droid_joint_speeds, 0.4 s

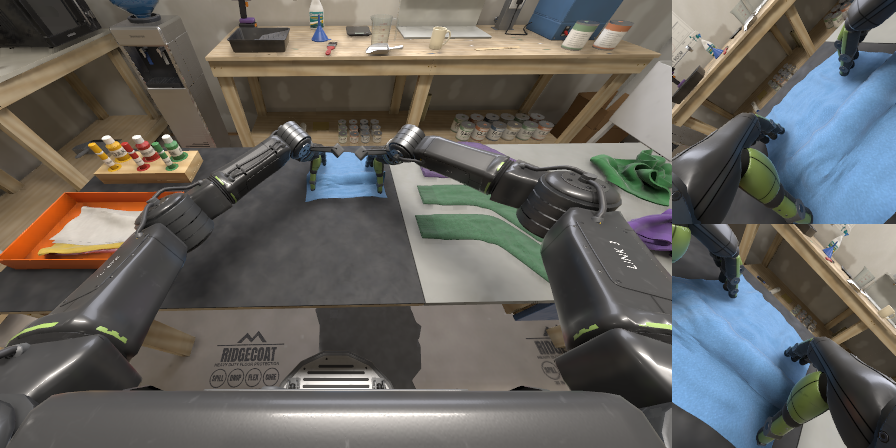R joints 80 27 -89 70 -124 50 -137, 667 -124 16, 7 2 -100, 98 20 7, 96, tips 15 -15 122, 21 105 124, 4 107 126, -12 107 121, -28 104 102. L joints 69 14 -66 60 42 -59 33, 682 58 15, 7 -1 -100, -97 22 -7, 96, tips 16 19 120, 21 -102 125, 4 -102 125, -13 -102 122, -28 -102 104. Torso joints 353. Base. Head 0 52. Camera 99 0 495, 61 0 -79, 0 -100 0

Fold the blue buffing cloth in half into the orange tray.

[0.00, 0.01, 0.00, 0.01, -0.01, 0.00, 0.01, 0.00, 0.000, 0.008, 0.003, 0.000, 0.000, 0.000, 0.000, 0.000, 0.000, 0.000, 0.000, 0.000, 0.000, 0.000, 0.000, 0.00, 0.00, 0.00, -0.01, 0.00, 0.00, 0.00, 0.13, -0.002, -0.022, 0.007, 0.000, 0.000, 0.000, 0.000, 0.000, 0.000, 0.000, 0.000, 0.000, 0.000, 0.000, 0.000, 0.000, 0.000, 0.000, 0.000, 0.00, 0.00]
